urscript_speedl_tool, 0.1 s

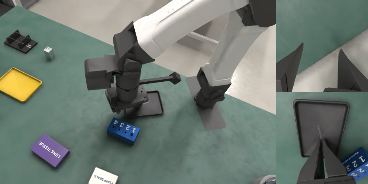R 48 543 308, 0 100 1, 40 0 -92, 5. L 40 442 -233, 4 100 5, 20 4 -98, 75. Camera 1409, 7 84 54, 100 -8 0

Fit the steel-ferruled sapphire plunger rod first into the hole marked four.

speedl(in_tool([0.005, 0.006, -0.017, -0.01, 0.04, 0.53]), a=5) # right
rq_move(255) # right
speedl(in_tool([0.000, 0.000, 0.000, 0.00, 0.00, 0.00]), a=5) # left
rq_move(0) # left
